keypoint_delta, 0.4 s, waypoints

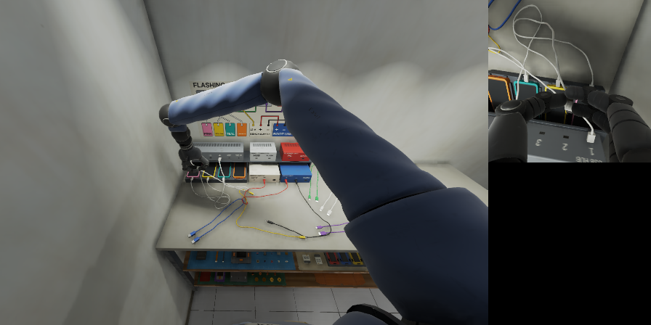R -261 623 670, 6 99 15, -100 7 -6, 2, tips 0 -16 161, 15 2 159, -15 14 160. Base. Camera 760, 0 65 76, 100 0 0

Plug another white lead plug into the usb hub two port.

R505573382479504479492502465t500513492i500493496m500491496 B500500500
